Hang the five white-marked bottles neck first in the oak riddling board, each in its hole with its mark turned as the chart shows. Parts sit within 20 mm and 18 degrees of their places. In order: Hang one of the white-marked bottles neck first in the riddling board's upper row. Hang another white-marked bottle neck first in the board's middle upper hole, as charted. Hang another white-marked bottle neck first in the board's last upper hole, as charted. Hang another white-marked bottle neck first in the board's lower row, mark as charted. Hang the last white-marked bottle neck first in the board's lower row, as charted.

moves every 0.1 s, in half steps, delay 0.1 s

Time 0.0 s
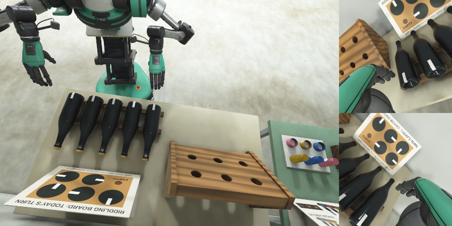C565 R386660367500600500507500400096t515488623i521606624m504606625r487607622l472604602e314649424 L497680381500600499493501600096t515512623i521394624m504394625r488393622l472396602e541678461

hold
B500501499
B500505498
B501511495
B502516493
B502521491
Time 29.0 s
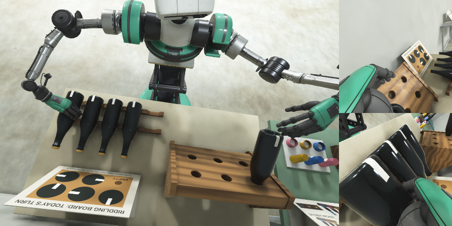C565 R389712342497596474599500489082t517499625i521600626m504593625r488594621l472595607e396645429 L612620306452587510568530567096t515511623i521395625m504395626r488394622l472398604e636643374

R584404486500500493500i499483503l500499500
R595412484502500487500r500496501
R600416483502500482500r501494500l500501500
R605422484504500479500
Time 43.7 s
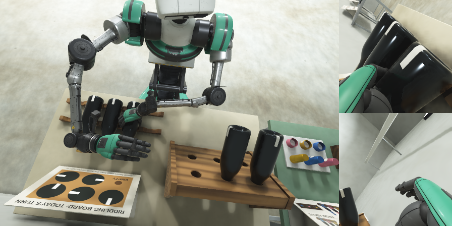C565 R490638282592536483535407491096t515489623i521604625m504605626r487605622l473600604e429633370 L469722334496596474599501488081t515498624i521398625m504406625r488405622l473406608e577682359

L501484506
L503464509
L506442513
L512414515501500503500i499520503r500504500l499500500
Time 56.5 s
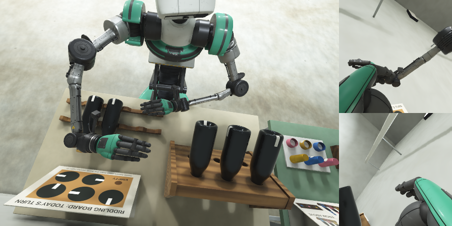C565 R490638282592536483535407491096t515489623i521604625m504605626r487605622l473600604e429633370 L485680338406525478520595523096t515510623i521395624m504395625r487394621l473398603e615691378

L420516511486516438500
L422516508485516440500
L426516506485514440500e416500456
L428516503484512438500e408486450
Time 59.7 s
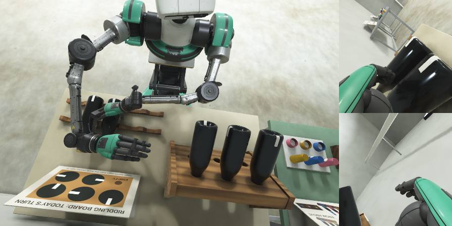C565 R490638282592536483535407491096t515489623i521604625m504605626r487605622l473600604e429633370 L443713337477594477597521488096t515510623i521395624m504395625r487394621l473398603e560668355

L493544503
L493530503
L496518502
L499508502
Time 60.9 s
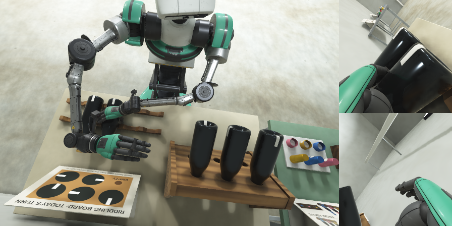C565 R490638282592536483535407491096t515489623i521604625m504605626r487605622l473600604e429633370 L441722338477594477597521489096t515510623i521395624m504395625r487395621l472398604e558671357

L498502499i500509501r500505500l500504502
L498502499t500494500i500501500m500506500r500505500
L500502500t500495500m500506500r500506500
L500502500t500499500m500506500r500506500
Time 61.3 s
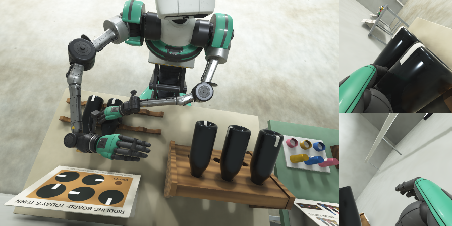C565 R490638282592536483535407491096t515489623i521604625m504605626r487605622l473600604e429633370 L441722338477594477597521489084t515501624i521400625m504404625r488402621l473402605e558671357

Lm500506500r500506500l500501501
Lt500491500i500506501m500502500r500502500l500504502
Lt501475500i500514502m500505500r500503501l500505502
Lt502461496i500520502m500508500r500505501
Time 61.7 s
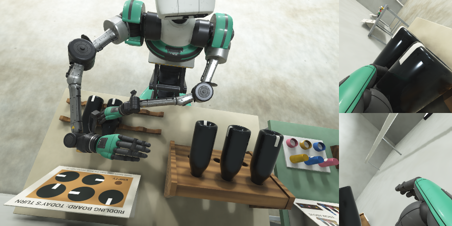C565 R490638282592536483535407491096t515489623i521604625m504605626r487605622l473600604e429633370 L440723337477594477597521489079t515498624i521404625m504406625r488404621l473405607e558671357

Lt502460495i500519502m500511500r500507501l500501500
Ll500502501
R499500502 L500498500
R492504509 L502492501
R481510518 L503484502t501462495l500502501
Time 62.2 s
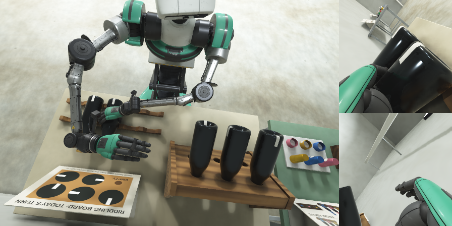C565 R490638282592536483535407491096t515489623i521604625m504605626r487605622l473600604e428633371 L441722337477594477597521489077t516497624i521404626m504406625r487404622l472405607e558671357

R461520534499498504500 L509466504
R443530549498498511500 L520444506499502502500
R430538561496498521500 L536422507499504504500t500461494i499519501r500505500l500502501
R423546569493498532500 L557408509502506508500
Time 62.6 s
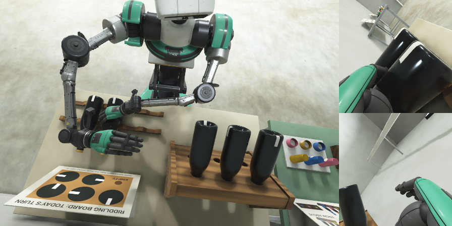C565 R480644289590541483540409492096t515489623i521604625m504605626r487605622l473600604e418632379 L444717338476594477597521488077t518497624i521405626m504406625r487405622l473406607e564669354

R421550572494500542500 L580406506506508516500e600480480
R421550572494500544500e445492574 L599410504509510526500e623490493
R422550570495500547500e450504575 L613422501517510533500e636508512
R420552569496500545500e455510574 L618426500524508540500e637526532
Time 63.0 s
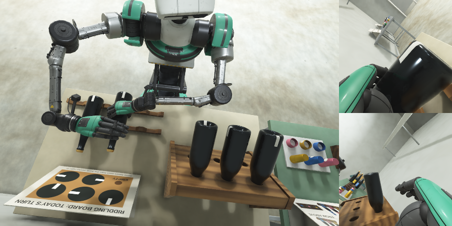C565 R463656304574564480564424496096t515489623i521604625m504605626r487605622l473600604e406631395 L461700338463591483592535483076t518497624i520406626m504407625r487405622l472407608e589668353

R420554569496502545500e463510574 L622434498527506542500e629544552
R421554567497502544500e466516576 L624436494530504542500e612554570
R421556567497504544500e472522575 L625440493531502540500t498460495i500516501m500509499e595554581
R421558567498506547500 L625446493531498540500e582546586
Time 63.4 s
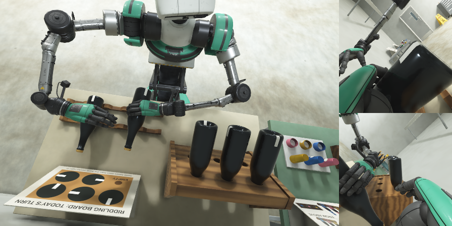C565 R445668318550583476585448496096t515489623i521604625m504605626r487605622l473600604e399634412 L486688338437578502577563490076t518498624i520407626m504407626r487406622l472407608e613679367

R422560566499506548500 L624450494532496538500e574536588
R425560565499506548500 L626454495532492536500e565524589
R428566565500506546500 L625458493532490536500e556522593
R431568560501506542500 L625460493530486537500e537532599
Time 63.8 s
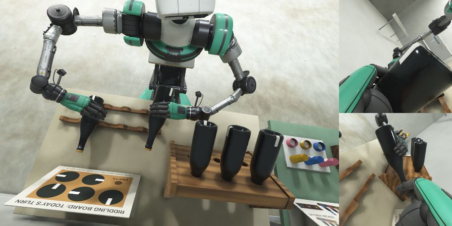C565 R427682332517595473598480491096t515489623i521604625m504605626r487605622l473600604e396642428 L512679336418556513557581510076t516499624i520407626m504408625r487406622l472407608e628686387

R442566550502506530500 L624462494530484537500e517546608
R456558538501504520500 L624466494532480536500e493556611
R473544525 L624468491532476536500t503459495i501514501m500507499e470560613
R486528514 L625472490532472536500e452560607
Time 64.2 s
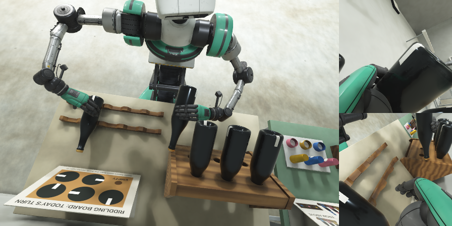C565 R415696341497596474599499488096t515489623i521604625m504605626r487605622l473600604e396648436 L538672333405530509531588536076t515499624i520408626m504408625r487406622l472407608e627697411

R496514507 L625474490530470537500e434556598
L625480490530468534500e427548584
L620482486524468528500e445528560
R499498502 L611488485519472522500e461518534
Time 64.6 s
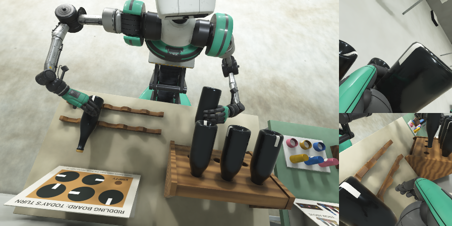C565 R414699342497597474599500488096t515489623i521604625m504605626r487605622l473600604e396648437 L565668329401505489498581558076t515499624i520408626m504408625r487406622l472406608e614707428

L590492484510482514500t505459495m500508500l500501500
L570498482506490506500
L542500485502494501500
L522502488r500505500l500499500
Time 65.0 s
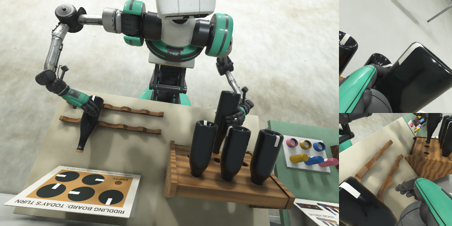C565 R414699342497597474599500488096t515489623i521604625m504605626r487605622l473600604e396648436 L583668325403498477483576563076t516499624i520408626m503408625r487406622l472407608e612708429

L507500497
hold
L498492503t505459495l500501500
hold
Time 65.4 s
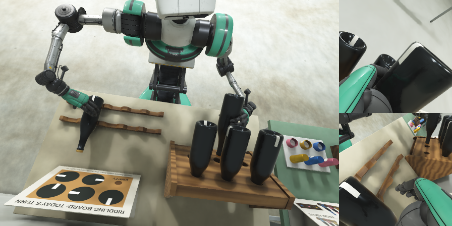C565 R414699342497597474599500488096t515489623i521604625m504605626r487605622l473600604e396648436 L584669323403498476483576562076t516499624i520408626m503408625r487406622l472406608e612708428

L499492502
Ll500498499
R498500503
L498490503
hold
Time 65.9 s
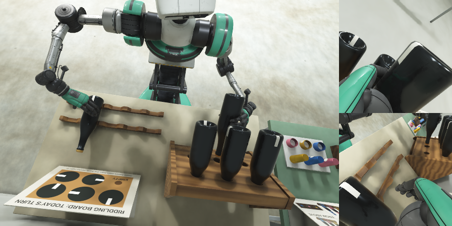C565 R414699342497597474599500488096t515489623i521604625m504605626r487605622l473600604e396648437 L584669323403497476483576562076t517499624i520408626m503408625r487407622l472407608e612708428

R498498503
hold
hold
L499494502
L498496499499500497500
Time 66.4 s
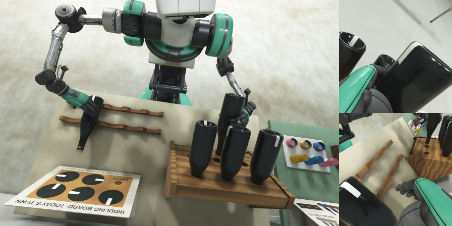C565 R414699342497597474599500488096t515489623i521604625m504605626r487605622l473600604e396648437 L584669323403497476483576562076t517499624i520408626m503408625r487407621l472407608e612708428

L496500495498498496500
L497504491497498498500
L496506485497498498500
L495510479497498498500
